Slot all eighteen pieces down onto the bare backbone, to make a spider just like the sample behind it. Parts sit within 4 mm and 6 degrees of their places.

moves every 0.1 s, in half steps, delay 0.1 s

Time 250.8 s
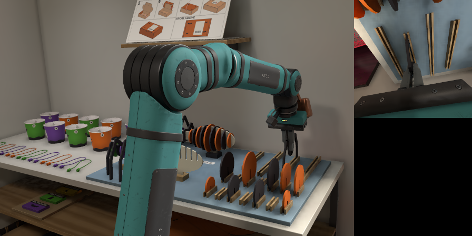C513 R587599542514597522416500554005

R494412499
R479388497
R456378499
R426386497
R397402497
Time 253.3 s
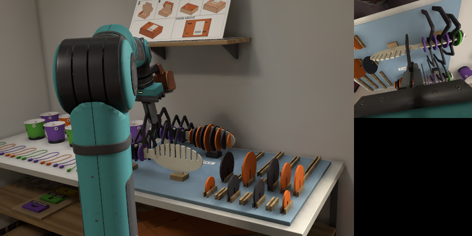C513 R477572548515596522416501554005

R460568498
R479558497
R492542498
R498526497
hold
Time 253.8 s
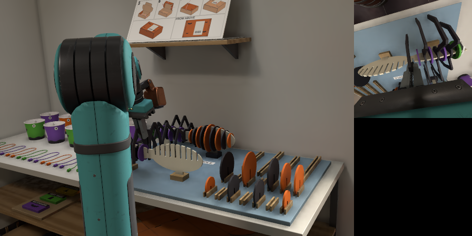C513 R468585548514597522416500554005

hold
R501500497
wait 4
R502496496
hold
hold
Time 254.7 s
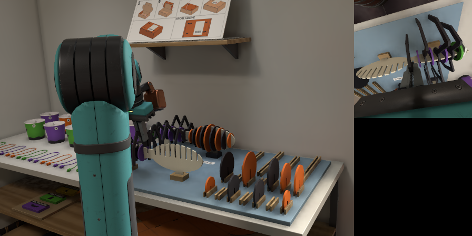C513 R468587548514597522416500554005

R502504496
R502514496
R501524497
R501530497
R501532497
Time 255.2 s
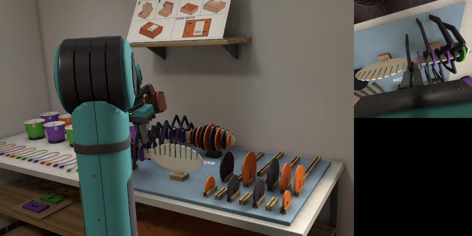C513 R469588548514597522416500554005

R501534497
R501534497
R501534497
R501530497
R501526497
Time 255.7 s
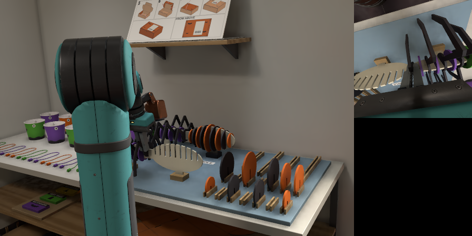C513 R468596548514597522416500554005

R503516498
hold
R504500495
hold
hold
